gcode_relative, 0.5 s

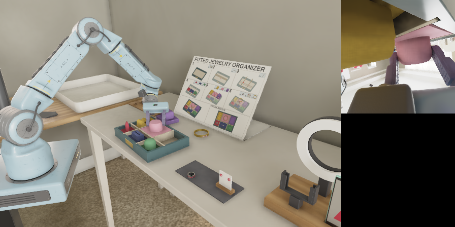R 493 105 64, -15 -77 -63, 98 -19 0, 52. Camera 443 -840 481, 13 92 -37, 99 -16 -5

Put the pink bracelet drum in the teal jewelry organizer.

G91 G1 X-0.7 Y0.1 Z-12.5 A0.0 B0.0 C0.0 S42.3
